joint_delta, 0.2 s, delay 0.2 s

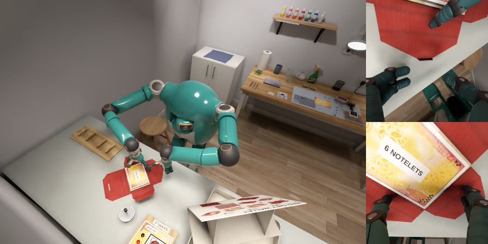R joints 84 51 -68 106 -96 91 -24, 425 -123 16, -13 -3 -99, 12 -99 1, 126, tips 0 -76 145, 12 74 147, -12 74 147. L joints 114 50 -100 113 -67 55 -48, 353 23 56, -27 -23 -94, -51 -79 34, 59, tips 0 39 137, 12 -38 138, -12 -37 138. Torso joints 433. Base. Camera 857 366 981, -66 -32 -68, -50 86 7

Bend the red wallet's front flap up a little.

R493497495492496494494491t500504502i500492502m500500500 L493493497494493496500499t500500499i500500500m500500500
